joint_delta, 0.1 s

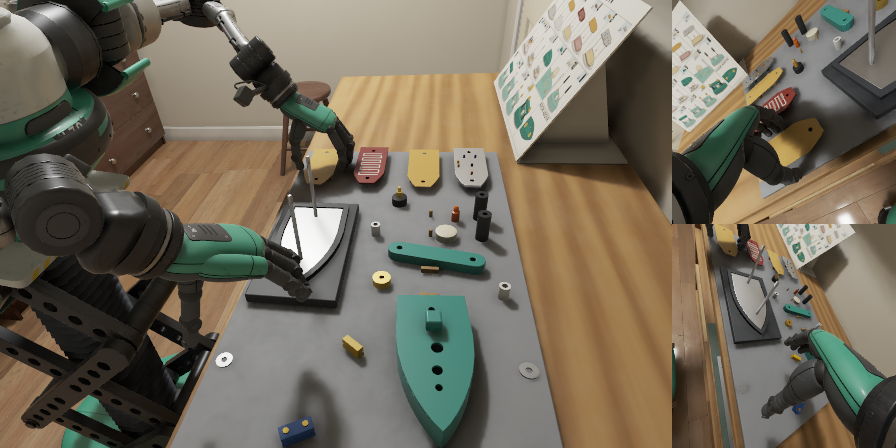R joints 98 81 -89 129 90 -53 0, 427 -196 95, 0 0 -100, 68 74 0, 96, tips 15 -12 123, 21 106 124, 4 106 125, -13 107 122, -28 104 102. L joints 93 84 -100 139 45 -61 66, 418 233 25, 1 -1 -100, -100 4 -1, 69, tips 15 -5 124, 21 -89 126, 4 -89 125, -12 -90 122, -28 -91 109. Torso joints 229. Base. Camera 615 -492 442, -19 78 -60, 98 18 -9

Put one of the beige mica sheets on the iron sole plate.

Rt500500500 L500500500500500500500494t500495500i500505500m500505500r500505500l500505501 B500500500
